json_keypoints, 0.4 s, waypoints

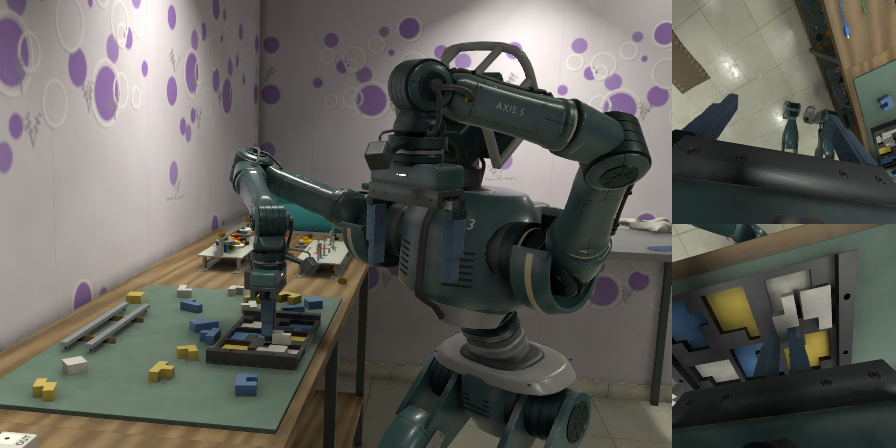R 332 -225 58, 0 1 -100, 75 66 1, 12. L 501 293 306, 0 0 -100, 0 -100 0, 110. Base. Camera 1152 890 499, -65 -74 -17, -75 66 3
{"right": {"points": [331.7, -225.9, 177.8, 319.7, -235.8, 57.7, 344.0, -214.3, 57.9]}, "left": {"points": [501.4, 292.6, 426.3, 501.4, 227.6, 306.3, 501.4, 357.6, 306.3]}, "base": [0.0, 0.0, 0.000]}

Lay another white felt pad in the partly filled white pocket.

{"right": {"points": [331.6, -226.0, 167.4, 320.6, -235.2, 47.3, 343.2, -215.1, 47.5]}, "base": [0.1, 0.0, 0.000]}
